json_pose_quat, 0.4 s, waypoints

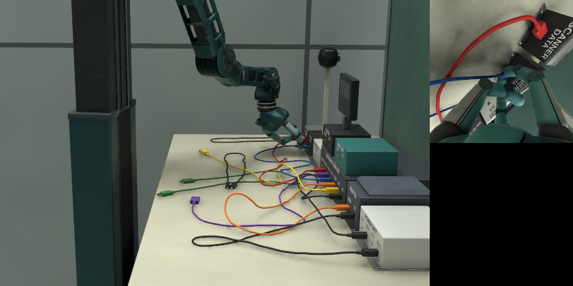R 384 378 26, 67 13 -73, 72 10 69, 21, tips 0 29 106, 13 7 151, -11 6 149. Base. Camera 393 -1528 480, -14 96 -23, 99 14 1
{"arm": {"position": [0.384, 0.378, 0.026], "rotation": [0.229, 0.603, 0.707, 0.290], "gripper": 0.021, "thumb": [0.000, 0.029, 0.106], "index": [0.013, 0.007, 0.151], "middle": [-0.011, 0.006, 0.149]}, "base": [0.000, 0.000, 0.000]}

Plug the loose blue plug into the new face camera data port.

{"arm": {"position": [0.402, 0.382, 0.027], "gripper": 0.006, "thumb": [0.000, 0.029, 0.105], "index": [-0.003, -0.001, 0.141], "middle": [0.002, -0.001, 0.142]}, "base": [0.000, 0.000, 0.001]}
